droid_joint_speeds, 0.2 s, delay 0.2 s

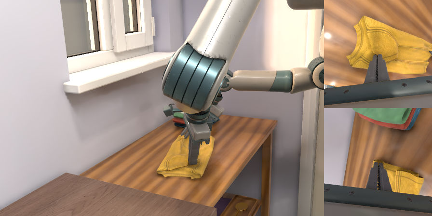R joints 6 -2 -37 87 -2 -57 96, 538 77 804, 49 30 -82, -70 -42 -58, 3. L joints -7 48 -46 119 -163 58 -66, 343 249 811, 31 -18 -93, 79 -51 36, 2. Torso joints 943. Base. Camera -388 1034 1285, 71 -65 -27, -68 -73 -5

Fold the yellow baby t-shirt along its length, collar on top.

[0.00, 0.00, 0.00, 0.00, 0.00, -0.01, 0.00, 0.88, 0.01, 0.01, 0.00, 0.00, 0.03, 0.00, -0.01, 0.89, 0.000, 0.000, 0.000, 0.00]
